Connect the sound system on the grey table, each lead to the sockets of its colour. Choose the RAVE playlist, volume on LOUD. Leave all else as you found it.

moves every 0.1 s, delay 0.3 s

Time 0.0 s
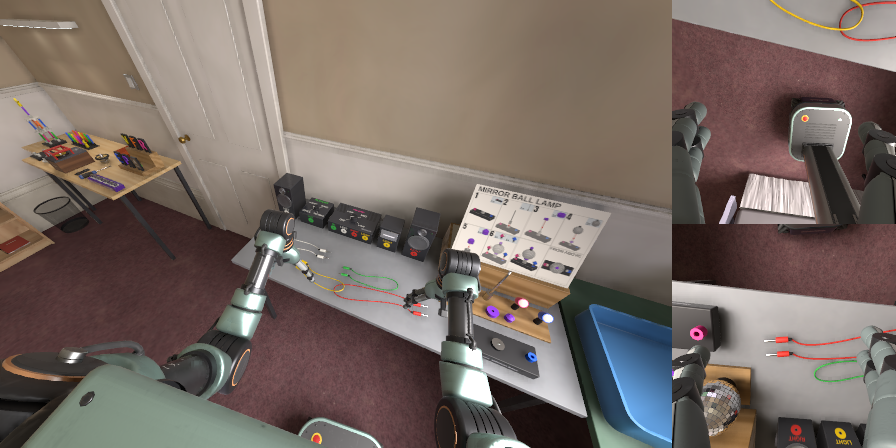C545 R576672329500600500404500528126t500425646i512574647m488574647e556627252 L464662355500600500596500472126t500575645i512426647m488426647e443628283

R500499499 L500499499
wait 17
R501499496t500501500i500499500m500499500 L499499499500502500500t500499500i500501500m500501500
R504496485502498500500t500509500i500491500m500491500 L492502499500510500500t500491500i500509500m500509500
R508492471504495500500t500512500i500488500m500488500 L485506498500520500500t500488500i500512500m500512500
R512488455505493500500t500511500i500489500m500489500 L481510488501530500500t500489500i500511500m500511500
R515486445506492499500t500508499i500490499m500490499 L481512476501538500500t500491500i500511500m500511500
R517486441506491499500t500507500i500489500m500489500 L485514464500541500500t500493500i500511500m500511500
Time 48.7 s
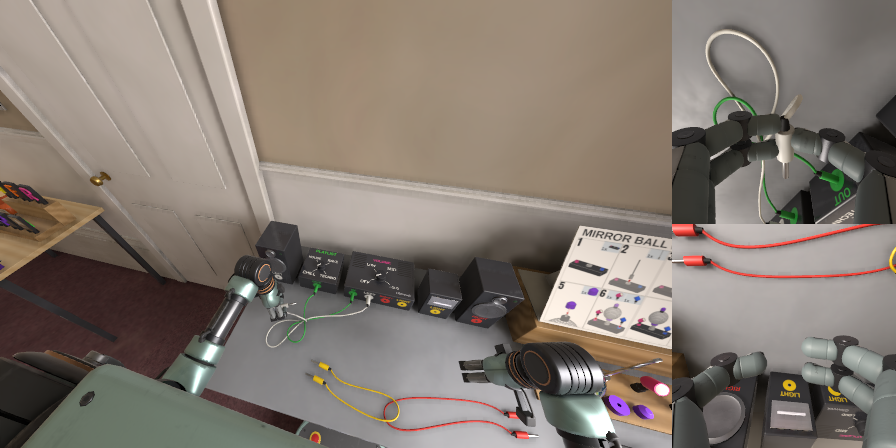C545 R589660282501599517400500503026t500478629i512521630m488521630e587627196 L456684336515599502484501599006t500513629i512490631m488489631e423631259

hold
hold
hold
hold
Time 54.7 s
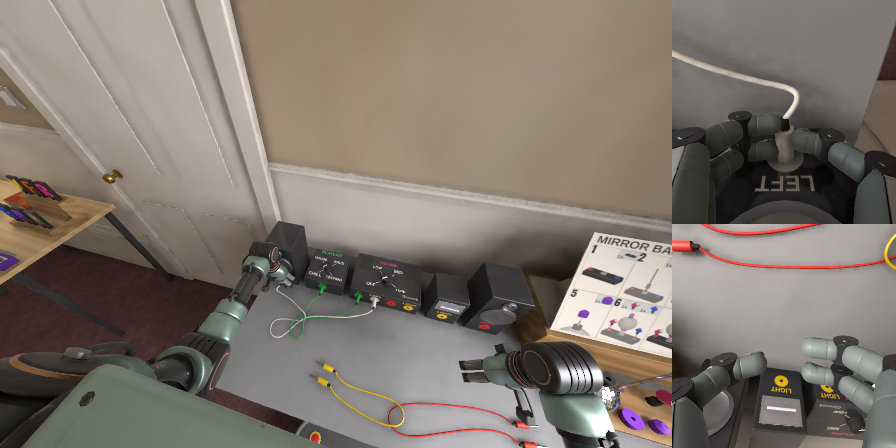C545 R588660283500598517400500503026t500478629i512521630m488521630e586627197 L449696368505599515406500534006t500513629i512490631m488489631e432628281

R527523476503540504500 L501498501t500510501i500488500m500489500
R527523476503541504500 L500496499i500490501
R527524474504541504500 L498491496t500503500i500496500m500497500
R528525473505541504500 L497485493i500500501
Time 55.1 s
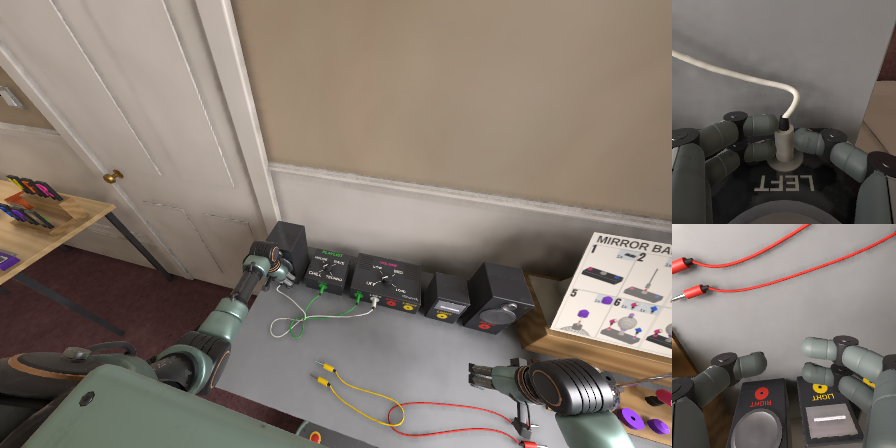C544 R596667277505598518409497541026t500478629i512521630m488521630e597618187 L450696369506599515406500534014t500517629i512486630m488485630e432628283

R529526473505540504500 L497481485t500499500i500501500
R530529473505540504500 L498479476i500501500
R529528474506537503500 L500476466500501500500
R526526475505533503500 L502471459500503500500
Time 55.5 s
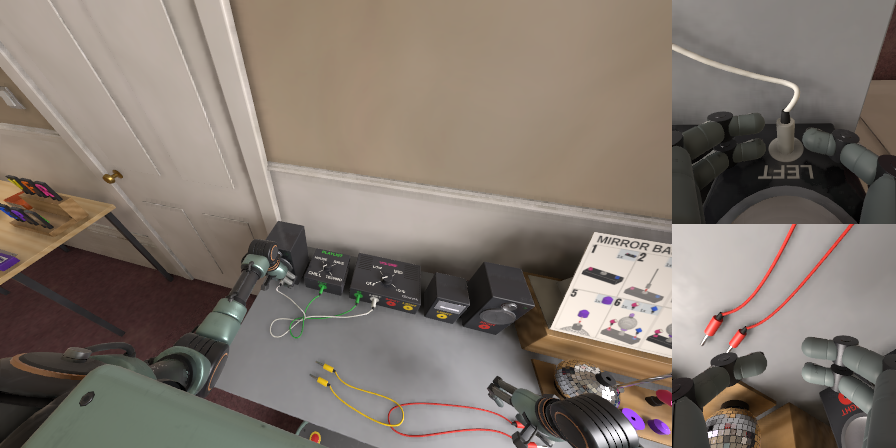C545 R607677266510598519446489584026t500478629i512521630m488521630e610602178 L449693367505599515406500534028t500523630i512478630m488478630e431628281

R520523480504522502500 L503468455500505500500
R512520488502509501500 L504468455500506500500
R505513494 L506469456500506499500
R502507498 L507470456499506499500
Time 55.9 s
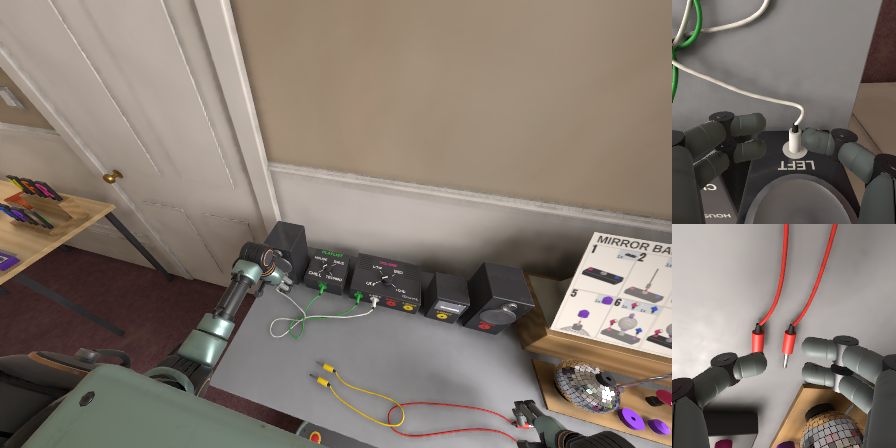C545 R619689255515597520497481598026t500478629i512521630m488521630e614594174 L449683355505599515407499536027t500522630i512478631m488478630e424630270

L507472458499507500500
L506474462500507500500
L505479470500506499500
L503485479500504499500
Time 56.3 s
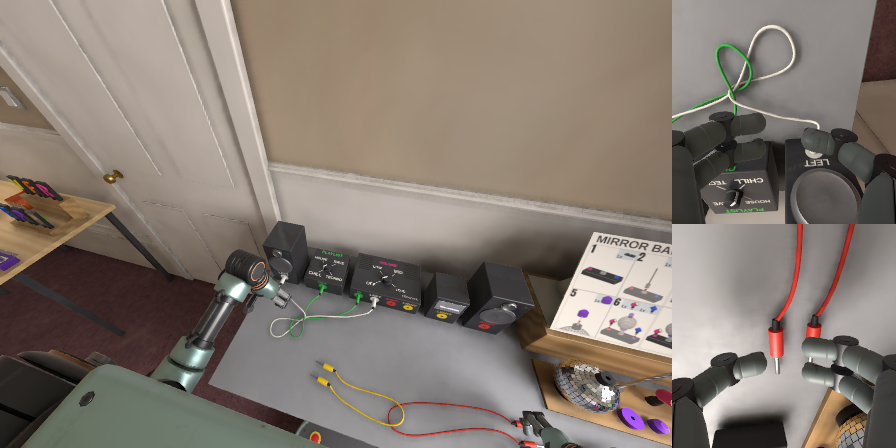C544 R623696252516597520505479598026t500478629i512521630m488521630e611596174 L452670337507599515410500544027t500522630i512478631m488478630e416630257

L501492489
hold
hold
hold
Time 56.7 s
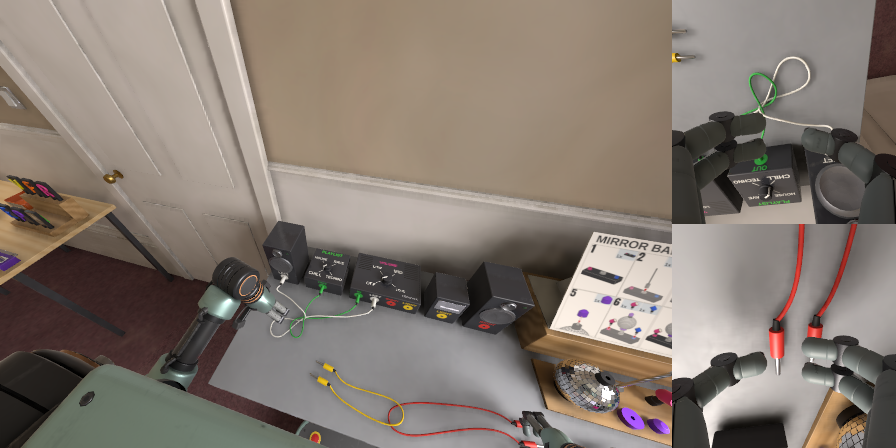C544 R623696253516597520505479598026t500478629i512521630m488521630e610597174 L454661325509598515414500551027t500522630i512478631m488478630e411628250

hold
hold
hold
R499499500
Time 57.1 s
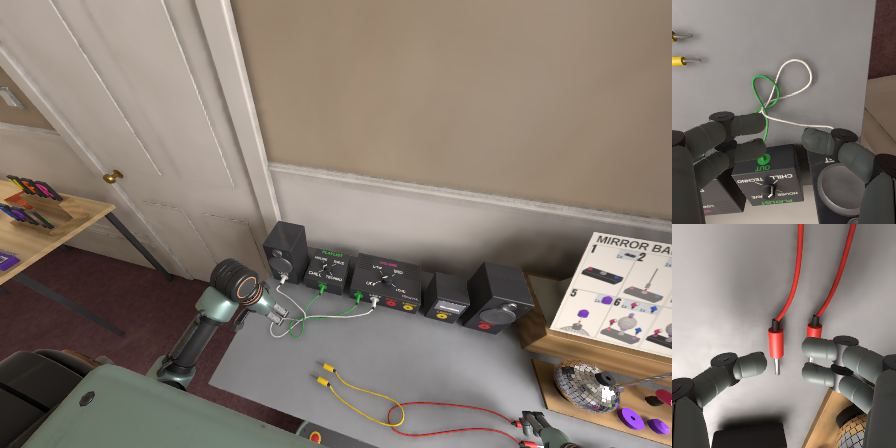C544 R623696252516597520505479598026t500478629i512521630m488521630e610597174 L454660323509598515414500551027t500522630i512478631m488478630e411628249

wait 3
R500506500500503499500
R500512500500505499500
R499514500500504499500
R499512500
R499510499
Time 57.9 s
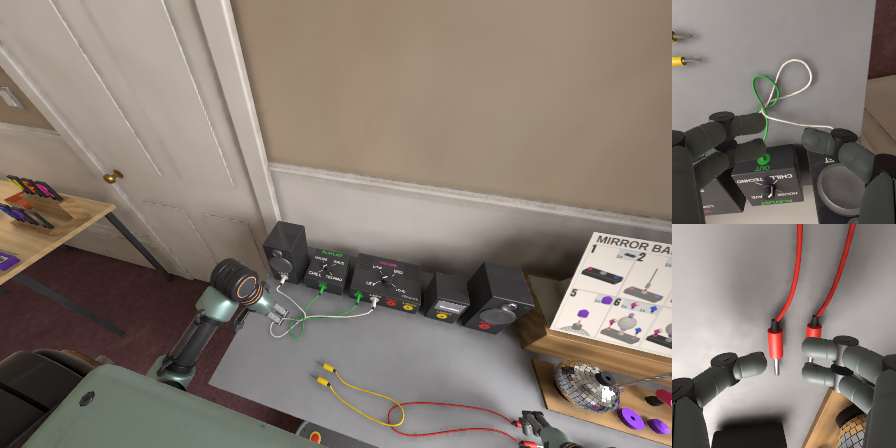C544 R623696253516597520506479598026t500478629i512521630m488521630e609598174 L454660323509598515414500551027t500522630i512478631m488478630e411628249

R499508499499500500500t500504500i500496500m500496500
R499505497498501500500t500505500i500495500m500495500
R499502495496500500500
R500501494494500500500t500503500i500495500m500495500
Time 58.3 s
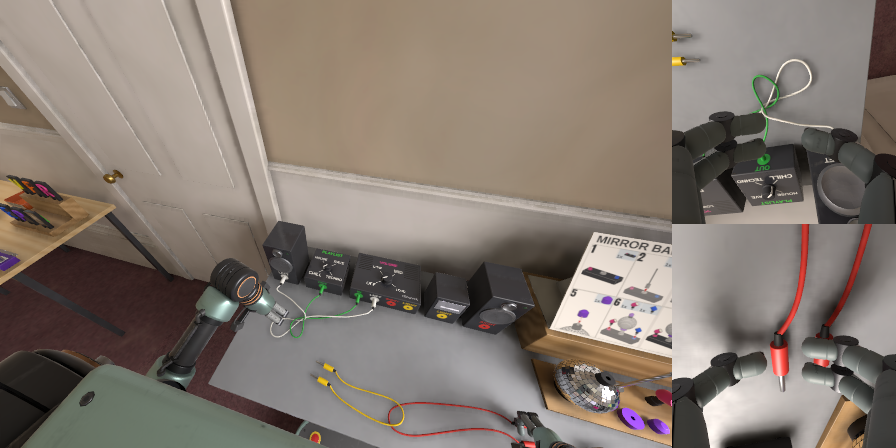C544 R623702253518597519509479597026t500478629i512521630m488521630e603605174 L454660323509598515414500551027t500522630i512478631m488478630e411628249

R500501494492500501500t500502500i500495500m500495500
R499501494492500501500t500502500i500495500m500495500
R499501495492500501500t500503500i500495500m500501500
R499500497493500500500t500504500i500495500m500502500
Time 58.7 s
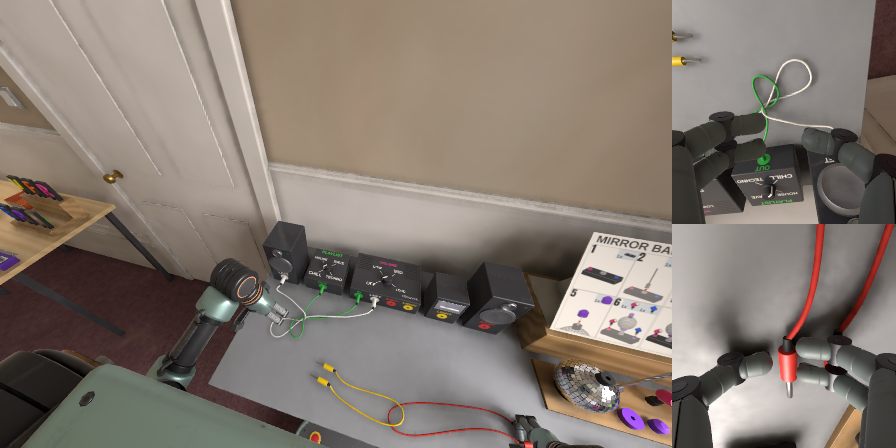C544 R623704251518597514510484598017t500483630i512517630m488517630e601608175 L454660323509598515414500551027t500522630i512478631m488478630e411628249

R499500497495500500500t500502498i500498499m500497499
Rt500509493i500492495m500490495
R500500498t500515488i500487492m500484492
R500496499t500517488i500485491m500485492
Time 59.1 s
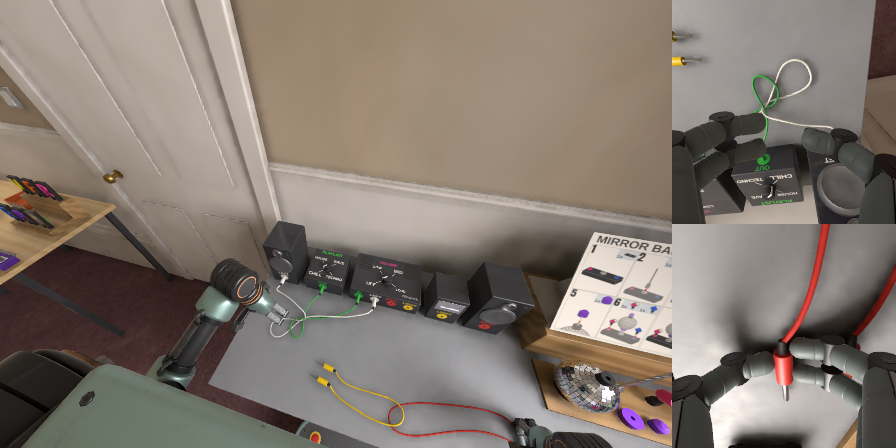C544 R623704249516599503510495599011t500485630i512512631m488515630e600611178 L454660323509598515414500551027t500522630i512478631m488478630e411628249

R500490500t500517489i500485492m500485492
R499482500
R500476500t500517489m500484492
R500477500t500518488i500485491m500484491
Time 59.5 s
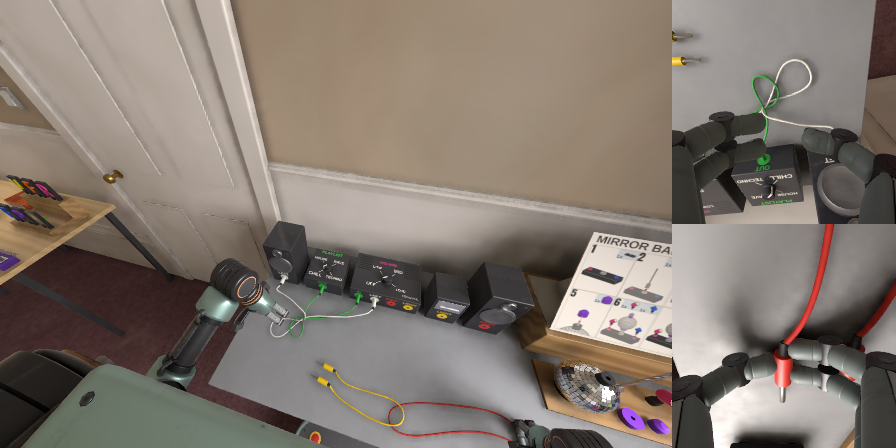C544 R623704249516599501510497599007t500487628i512511629m488511629e600611178 L454660323509598515414500551027t500522630i512478631m488478630e411628249

R500483499
R499491499
hold
hold
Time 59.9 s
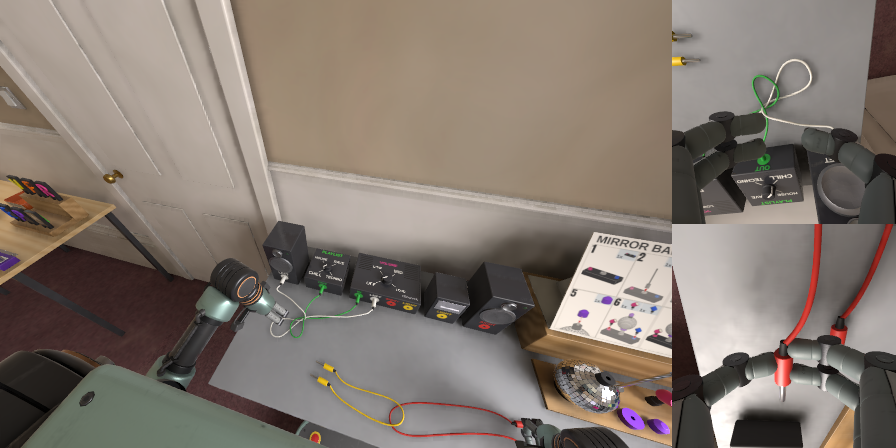C544 R623696249516599501510497599007t500487628i512510630m488511630e607604177 L454660323509598515414500551027t500522630i512478631m488478630e411628249

hold
R499489509
R498481519500498500500
R497480531499486501500
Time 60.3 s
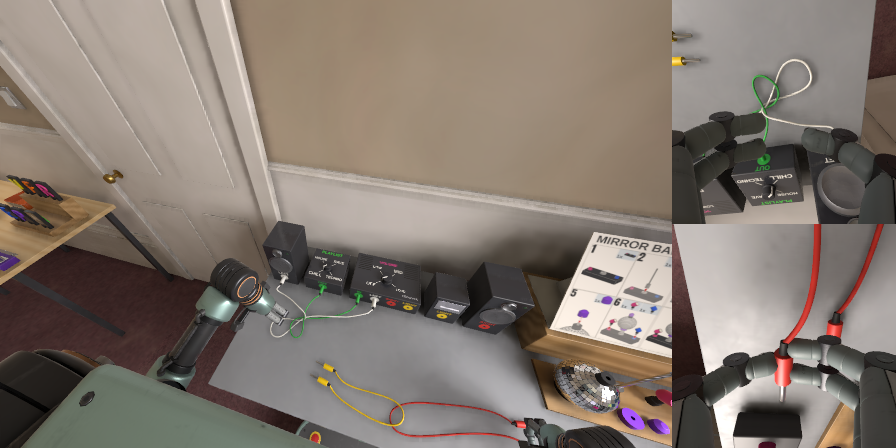C544 R622694249516599501510497599007t500487628i512510630m488511630e609602176 L454660323509598515414500551027t500522630i512478631m488478630e411628249

R497486539498473502500
R497492542499465502500
R497497539499463501500
R497499539500462500500
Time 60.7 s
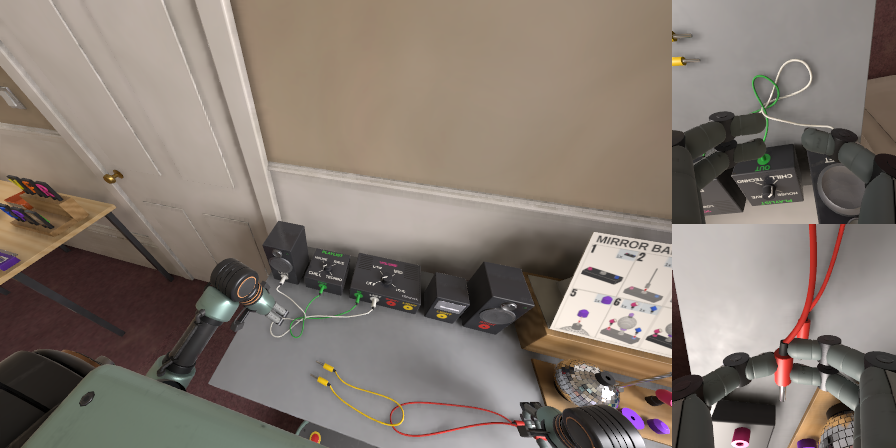C544 R622688258515599502496498600007t500487628i512510630m488511630e610604180 L454660323509598515414500551027t500522630i512478631m488478630e411628249

R497499538500463500500
R497499539501462500500
R497499540501462499500
R498501542501463498500
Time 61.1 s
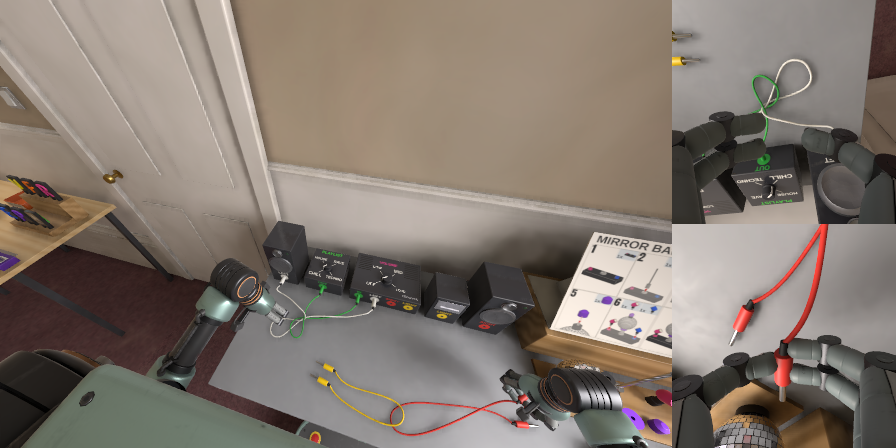C544 R621687275511599508447499585007t500487628i512510630m488511630e603616191 L454660323509598515414500551027t500522630i512478631m488478630e411628249

R499504543502464498500
R500512540502470498500
R500520536502478498500
R500521528501488499500
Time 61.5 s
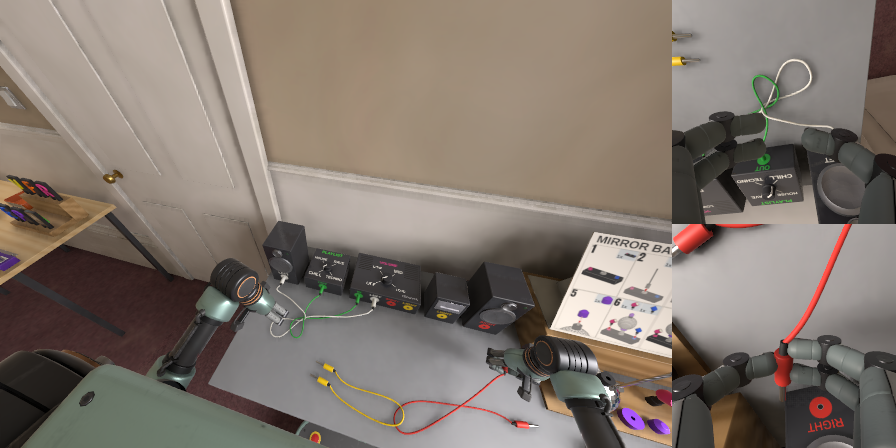C544 R620687293506599513411499546007t500487628i512510630m488511630e597624206 L454660323509598515414500551027t500522630i512478631m488478630e411628249

R501515520
R501508511
R501503505
hold
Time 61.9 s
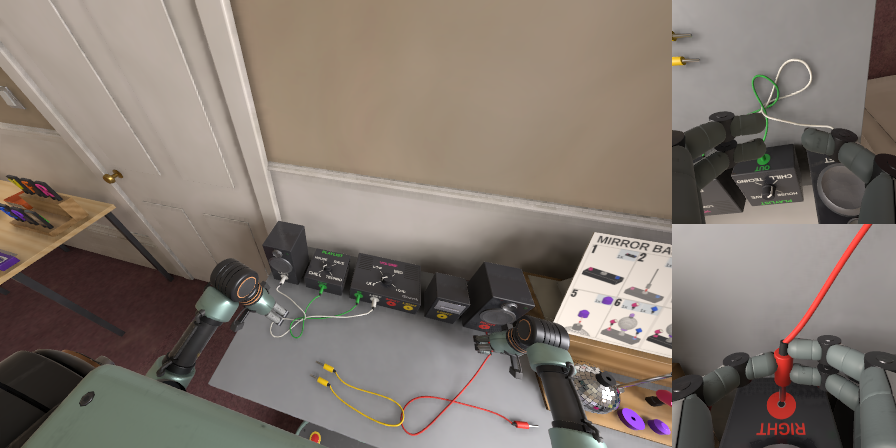C545 R621695306503599516402500520007t500487628i512510630m488511630e591628222 L454660322509598515414500551027t500522630i512478631m488478630e411628248

hold
hold
R501499500
R502498501501500499500
R503498501
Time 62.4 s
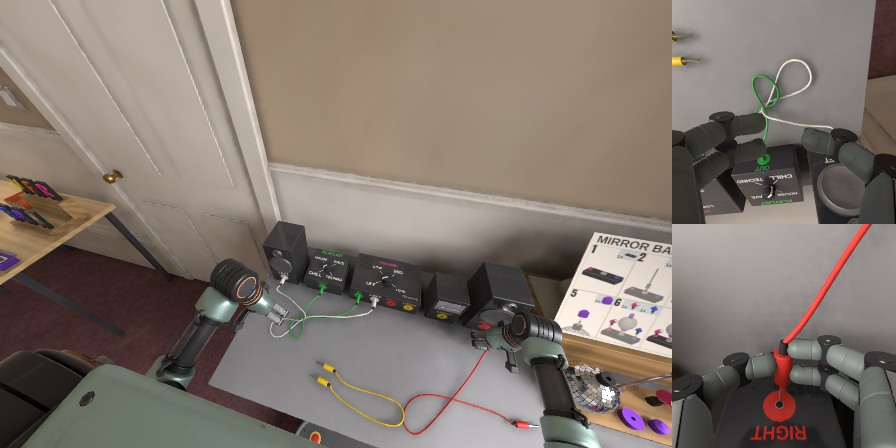C545 R621696309503599516402500521007t500487628i512510630m488511630e590628226 L454660322509598515414500551027t500522630i512478631m488478630e411628249

R502498500
R501499502
R500499504
R500499505
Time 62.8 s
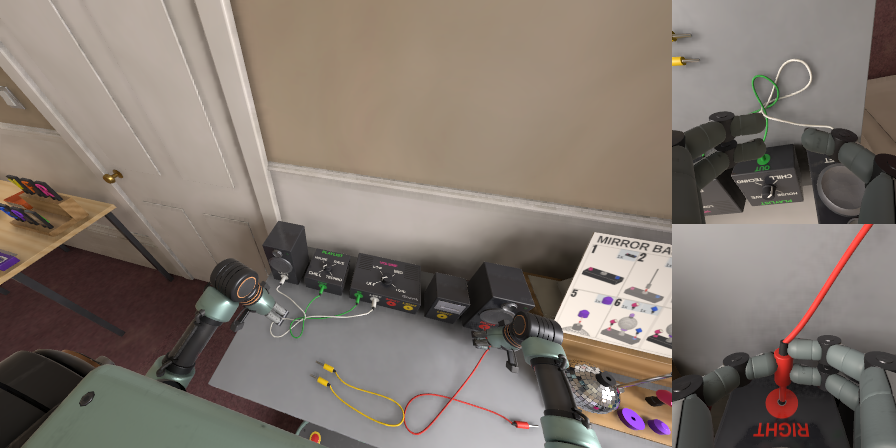C545 R622696310504598517402501521007t500487628i512510630m488511630e590628226 L454660323509598515414500551027t500522630i512478631m488478630e411628249

R501499504
R501499503
hold
hold
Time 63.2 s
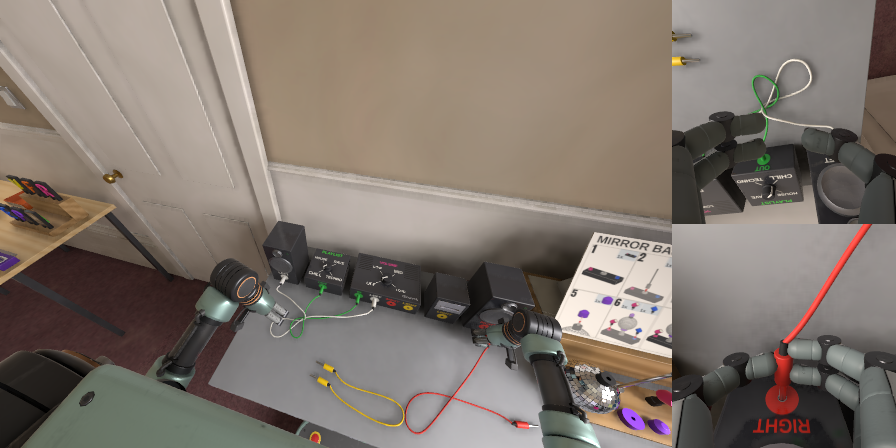C545 R622696311504598517402501521007t500487628i512510630m488511630e590628228 L454660323509598515414500551027t500522630i512478631m488478630e411628249

hold
R501499504
R502499510
R503497513
R504496515
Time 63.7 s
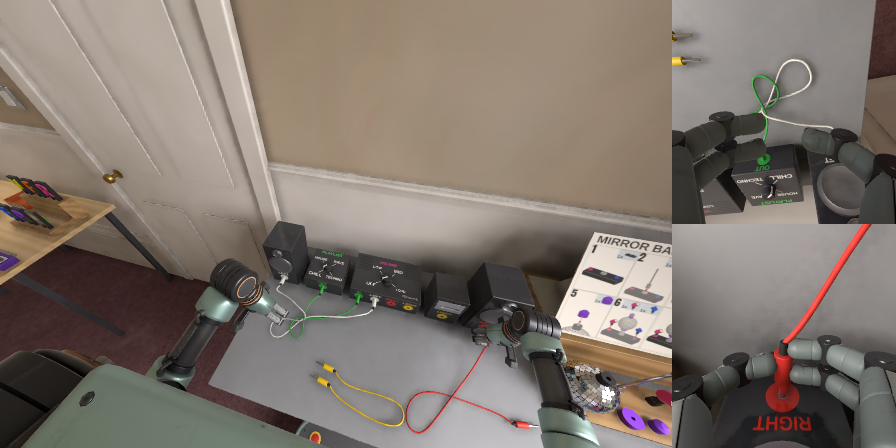C545 R623696312504598517402501521007t500487628i512510630m488511630e590627229 L454660323509598515414500551027t500522630i512478631m488478630e411628249

R504496515
R505494518
R506494520
R505494519
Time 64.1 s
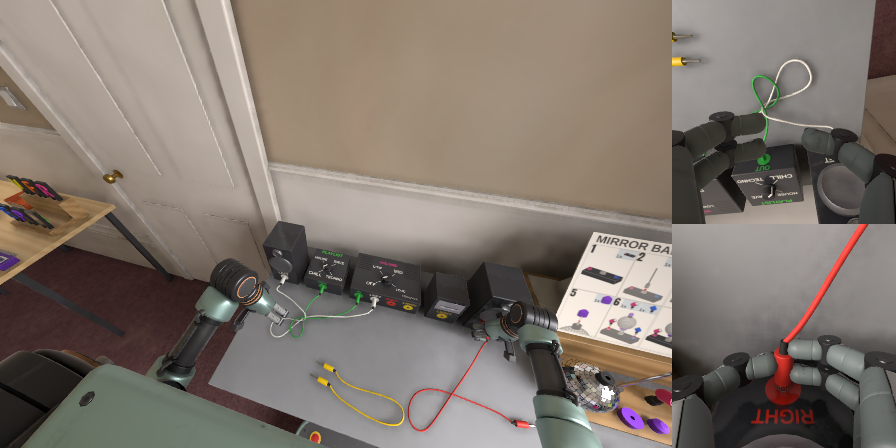C544 R624697316504599516402500521006t500487628i512511630m488511630e590627234 L454660323509598515414500551027t500522630i512478631m488478630e411628249

R505493519
R505493518
R504495513
R502496508
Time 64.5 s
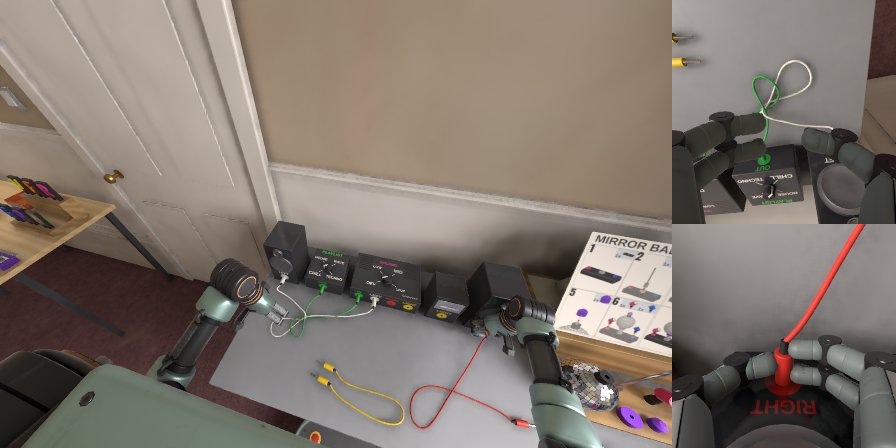C544 R625696319503599515402500521006t500487628i512511630m488511630e591625240 L454660323509598515414500551027t500522630i512478631m488478630e412628250

R501497503
R499498499501500500500
R499499498 L500500500
R499499498
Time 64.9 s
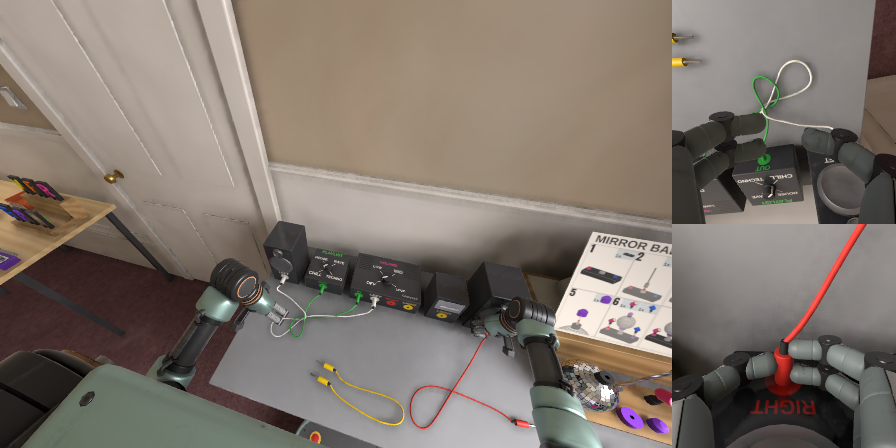C544 R625696319504599516402501521006t500487628i512511630m488511630e591626239 L454660323509598515414500551027t500522630i512478631m488478630e411628250

hold
hold
R499499500t500516489i500486492m500485492
R500499502t500506495i500496496m500495496
Rt500495501i500507500m500506500
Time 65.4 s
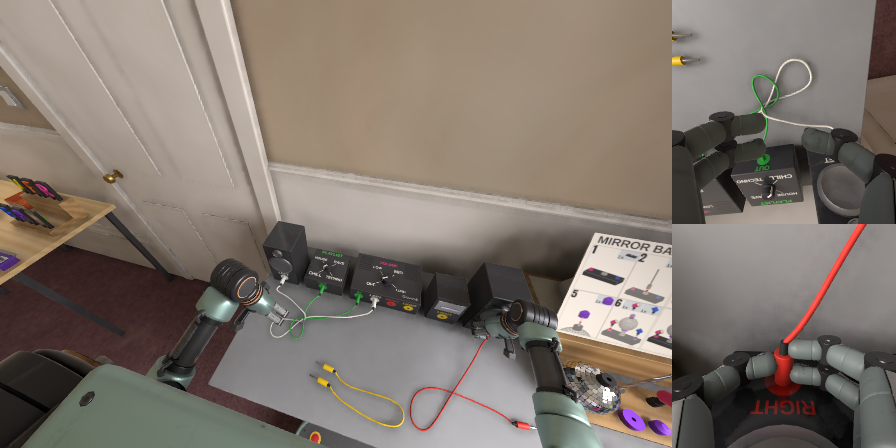C545 R624696317504598517402500520006t500487629i512510630m488511630e590626235 L454660322509598515414500551027t500522630i512478631m488478630e411628248

Rt500491501i500511501m500510501
R500498501t500490502i500511501m500511501
R500496500t500492501i500508501
R499490497t500497500i500503500m500503500
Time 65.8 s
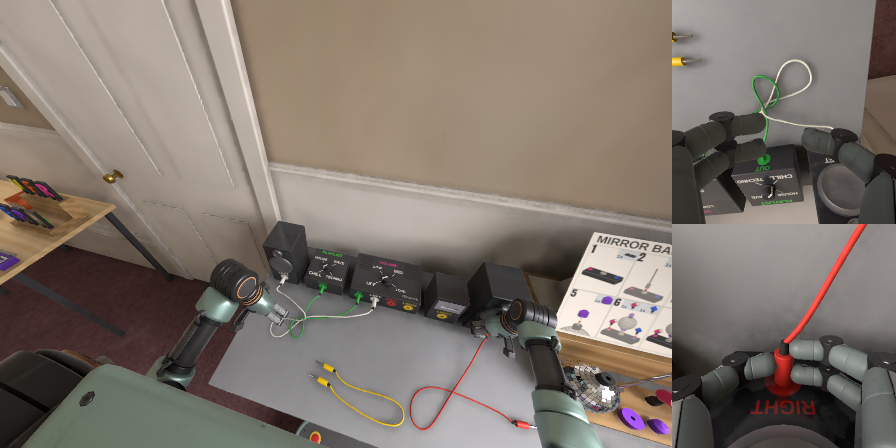C544 R625696318504598517402500520011t500485628i512513630m488513630e590626236 L454660323509598515414500551027t500522630i512478631m488478630e411628249

R498485492
R497483481t500501500i500499500m500499500
R497485469500503500500
R498490456499516503500
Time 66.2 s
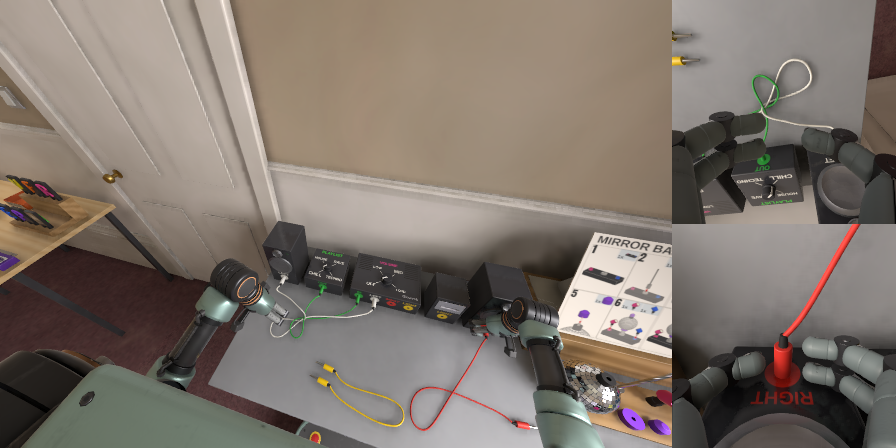C545 R624694317504598517402500520028t500477629i512522631m488522631e590626235 L454660322509598515414500551027t500522630i512478631m488478630e411628248

R499494448498530506500
R500497449497539507500
R500499454496541506500
R500499459496542506500
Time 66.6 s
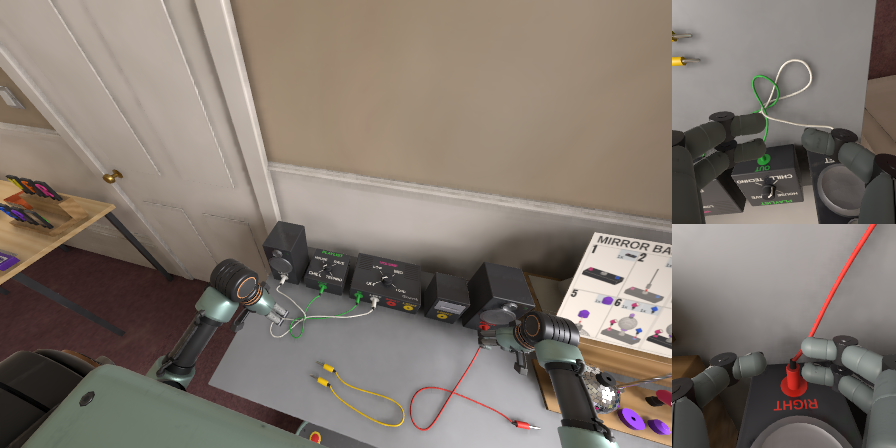C545 R623689303504599516406498535026t500478630i512521631m488521631e594627222 L454660322509598515414500551027t500522630i512478631m488478630e411628248

R500499461496543506500
R501499461496544505500
R502501462496542503500
R502506462496540503500
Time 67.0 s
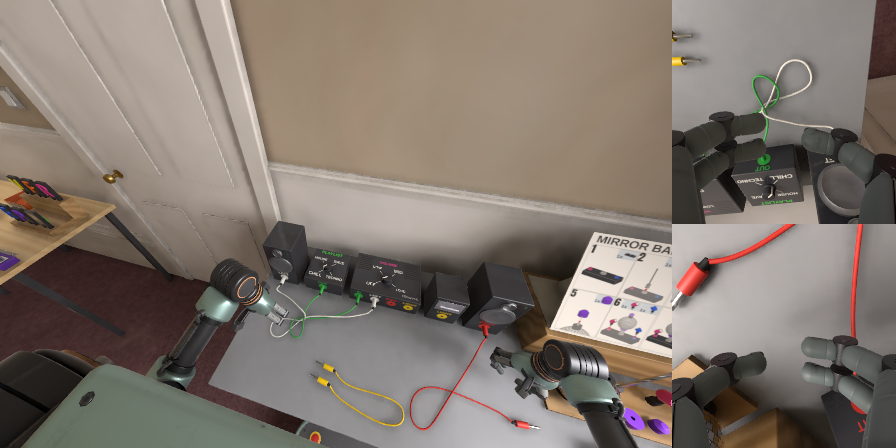C545 R623688285503600509443494582026t500478630i512521631m488521631e600622205 L454660323509598515414500551027t500522630i512478631m488478630e411628249

R501512465496536502500
R500517473497523501500
R500518482499510500500
R500513490
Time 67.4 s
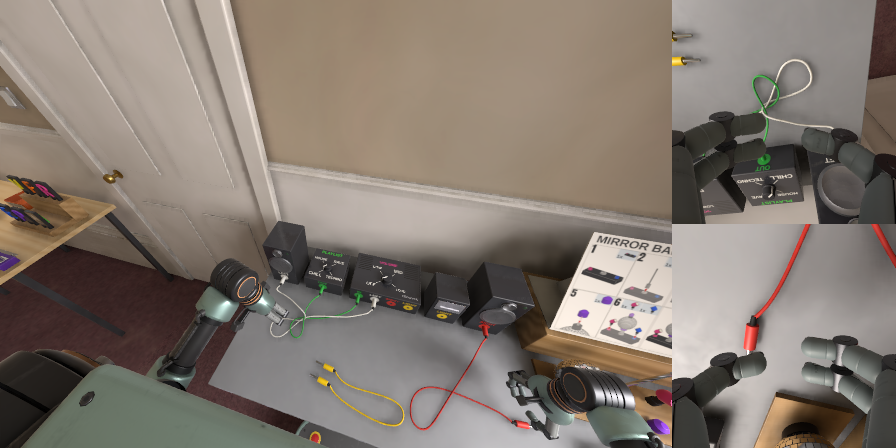C544 R623689271501600503491497600026t500478630i512521631m488521631e606614193 L454660323509598515414500551027t500522630i512478631m488478630e411628249

R500507495
hold
hold
hold
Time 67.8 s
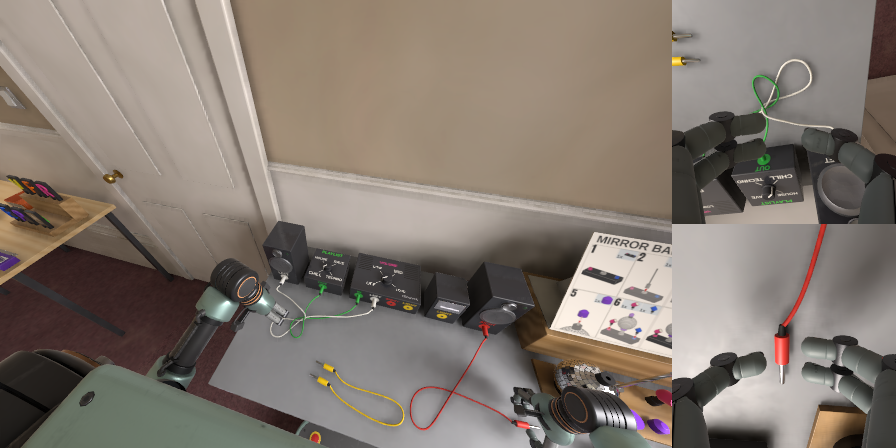C544 R624697262501600500512500599026t500478630i512521631m488521631e606613189 L454660323509598515414500551027t500522630i512478631m488478630e411628249

R499505499500503501500
R499511499500505501500
R499514500500505501500
R500512500500502500500t500504500i500496500m500496500
R500510500i500495500m500495500
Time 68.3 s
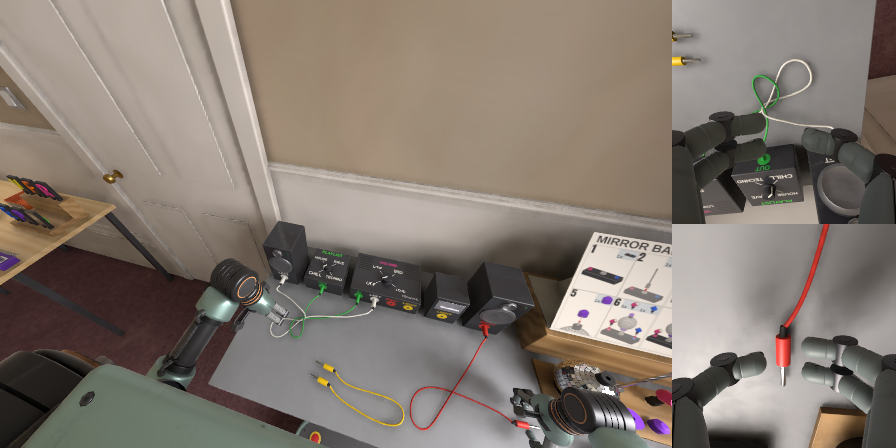C544 R624698262500600500513500599026t500478630i512521631m488521631e605614189 L454660323509598515414500551027t500522630i512478631m488478630e411628249

R499509499t500504500i500495500m500495500
Rt500503500i500495500m500495500
Rt500503500i500495500m500495500
Ri500495500m500495500
